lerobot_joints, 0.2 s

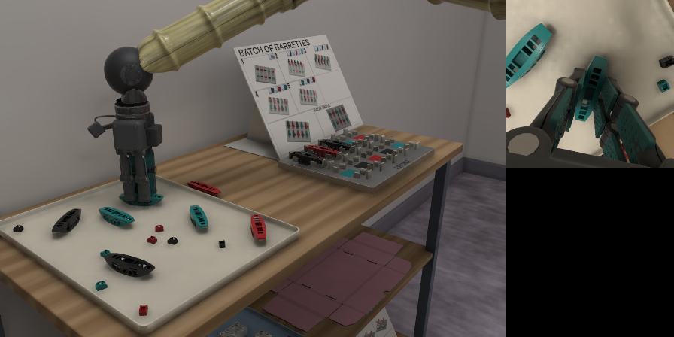R joints 104 23 57 83 -73 -65 -153, 844 -62 37, 0 0 -100, 44 -90 0, 23. Torso joints 598. Base. Camera 157 535 411, 53 -77 -35, -82 -57 -1
{"j1.pos": 103.7, "j2.pos": 22.6, "j3.pos": 56.9, "j4.pos": 83.5, "j5.pos": -72.9, "j6.pos": -64.6, "j7.pos": -152.7, "grip.pos": 20, "t1.pos": 598.0, "forward.pos": 0.0, "left.pos": 0.0, "turn_left.pos": 0.0}

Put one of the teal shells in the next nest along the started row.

{"j1.pos": 104.6, "j2.pos": 22.7, "j3.pos": 57.0, "j4.pos": 83.8, "j5.pos": -72.3, "j6.pos": -65.1, "j7.pos": -152.9, "grip.pos": 0, "t1.pos": 598.1, "forward.pos": 0.0, "left.pos": 0.0, "turn_left.pos": 0.0}
